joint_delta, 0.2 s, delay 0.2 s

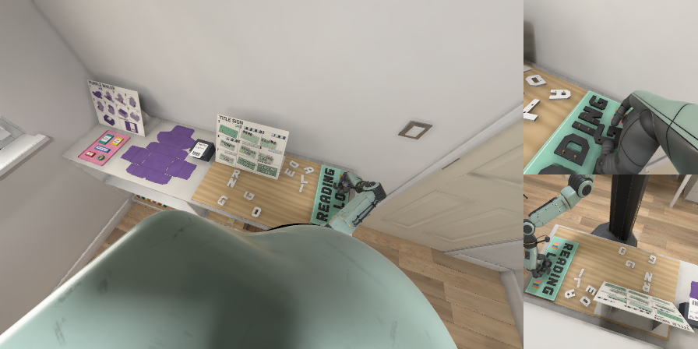R joints 11 27 59 33 -62 -33, 718 11 64, -9 25 -96, 95 31 -1, 20, tips 23 29 129, 23 82 131, 8 54 76, -13 52 67. Torso joints 792. Base. Head 41 58. Camera 83 44 937, 40 34 -85, 65 -76 0

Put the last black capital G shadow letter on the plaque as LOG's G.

R519560371538531402485t500509497i501490496m500499500r500500500 B500500500
